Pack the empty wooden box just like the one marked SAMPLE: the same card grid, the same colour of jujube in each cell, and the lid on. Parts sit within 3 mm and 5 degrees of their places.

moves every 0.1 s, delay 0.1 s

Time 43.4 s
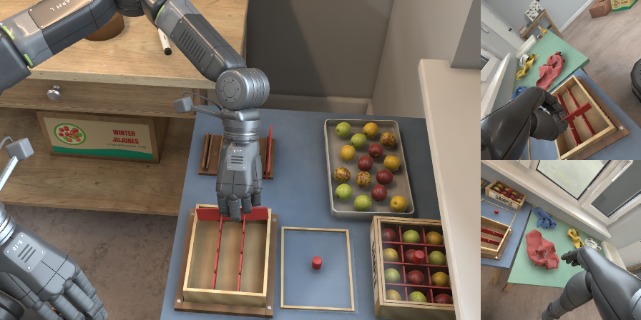C549 R445691356500600500590500456096t515488623i521606624m504606625r487607622l472604602e392653294 L500733423503600500512500599000t515460624i521445623m504446621r490460566l479461560e453667502

hold
L499499500
hold
L499499499501500500500
L499502499504499501500
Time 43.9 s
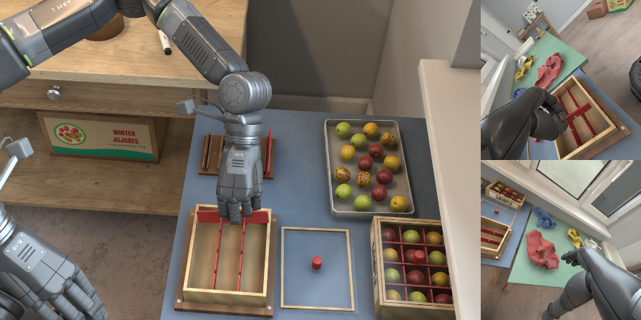C549 R445691356500600500590500456096t515488623i521606624m504606625r487607622l472604602e392653294 L500733423503600500512500599000t515460624i521445623m504446621r490460566l479461560e454667502

L499506499507499503500
L498508499506499503500
L498508499
L498506500
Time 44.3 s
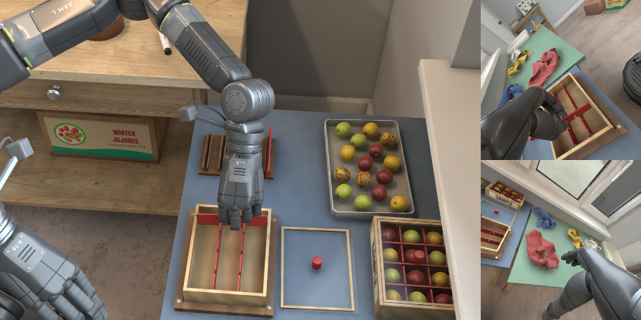C549 R445691356500600500590500456096t515488623i521606624m504606625r487607622l472604602e392653294 L500737423500600507511493599000t515460624i521445623m504446621r490460566l479461560e456666498

L497506500
L498507500500500502500
L500508500500500504500
L501509499500500504500
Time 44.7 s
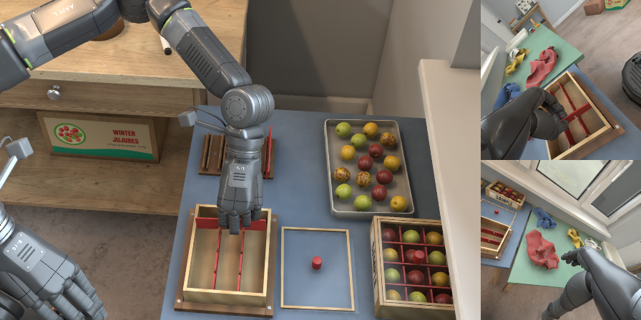C549 R445691356500600500590500456096t515488623i521606624m504606625r487607622l472604602e392653294 L500740423497600507511494599000t515460624i521445623m504446621r490460566l479461560e457668497

L501509499500500504500
L500506499
hold
hold
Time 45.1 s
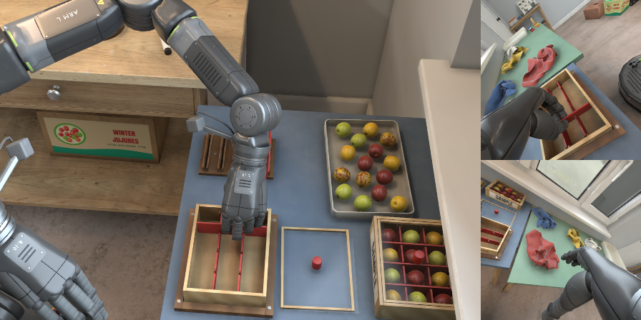C549 R445691356500600500590500456096t515488623i521606624m504606625r487607622l472604602e392653294 L500743423493600507512494599000t515460624i521445623m504446621r490460566l479461560e458670495

L498498500
L498499500
L499505500
L500510500501500501500
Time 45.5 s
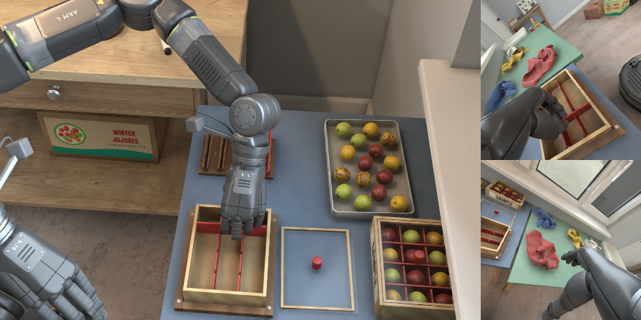C549 R445691356500600500590500456096t515488623i521606624m504606625r487607622l472604602e392653294 L500744423493600507512494599000t515460624i521445623m504446621r490460566l479461560e458670496

L500512499
L499511499
hold
L499500500
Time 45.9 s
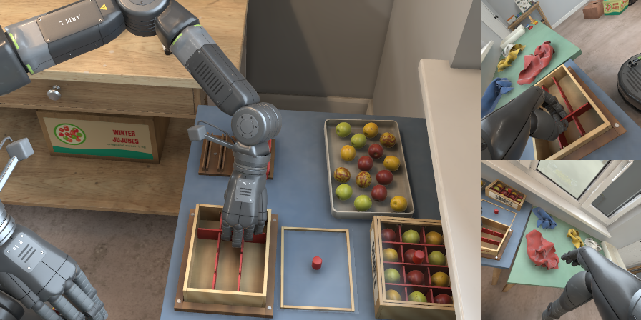C549 R445691356500600500590500456096t515488623i521606624m504606625r487607622l472604602e392653294 L500749423492599508512493599000t515460624i521445623m504446621r490460566l479461560e459672494

L499499500
hold
Lt500501500i500498500m500498500
hold
Lt501501500
Lt501501500i499498500m500498500
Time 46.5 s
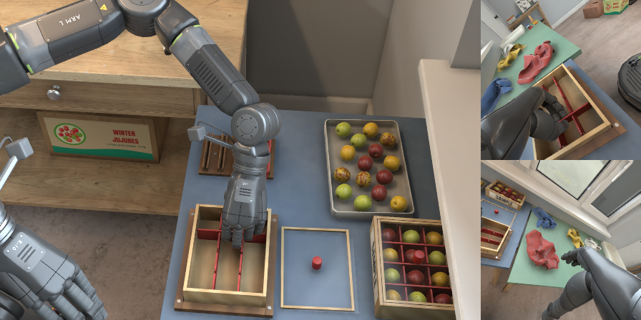C549 R445691356500600500590500456096t515488623i521606624m504606625r487607622l472604602e392653294 L500749423492599508512493599002t515461624i521444623m504444621r490460566l479461560e459672494

hold
Lt499502500i500499500m500497501
Lt499503500i501497501m500497501
Lt499504501i501499501m500499501
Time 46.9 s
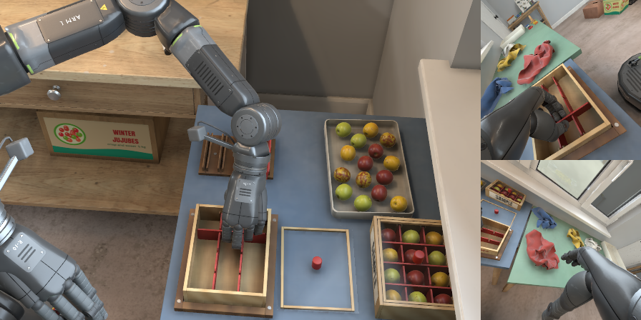C549 R445691356500600500590500456096t515488623i521606624m504606625r487607622l472604602e392653294 L500749423492599508512493599006t516463624i520442623m504441622r490460566l479461560e459672494

Lt499504500i500501500
Lt499503500i500501500m500501500
Lm500501500
hold
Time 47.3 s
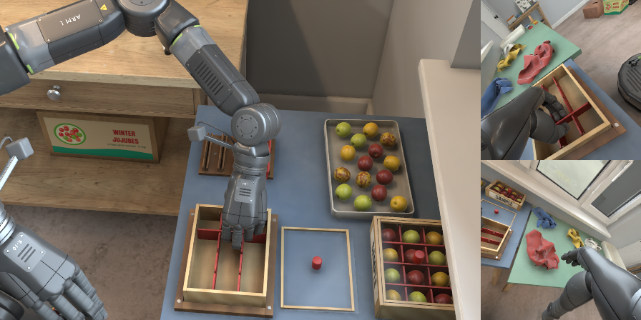C549 R445691356500600500590500456096t515488623i521606624m504606625r487607622l472604602e392653294 L500749423492599508512493599011t515467624i521441624m504441622r490460566l479461560e459672494

hold
L499489500
L499480500
L499478501499497500500
L498481504499493500500
